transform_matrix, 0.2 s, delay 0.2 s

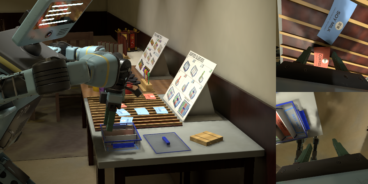R 469 -138 136, -17 -9 -98, 35 -94 2, 68. L 345 564 35, 0 0 -100, 92 39 0, 68. Base. Camera 807 -1562 625, -16 96 -25, 99 16 0
right matrix: 0.922 0.348 -0.171 0.469 0.338 -0.937 -0.086 -0.138 -0.190 0.021 -0.982 0.136; gripper: 0.068
left matrix: -0.388 0.921 -0.003 0.345 0.921 0.388 -0.001 0.564 0.000 -0.003 -1.000 0.035; gripper: 0.068
base: 0.000 0.000 0.000

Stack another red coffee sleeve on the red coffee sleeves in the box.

right matrix: 0.922 0.348 -0.170 0.469 0.338 -0.937 -0.085 -0.138 -0.189 0.021 -0.982 0.136
left matrix: -0.389 0.921 -0.002 0.347 0.921 0.389 -0.001 0.564 -0.001 -0.003 -1.000 0.022
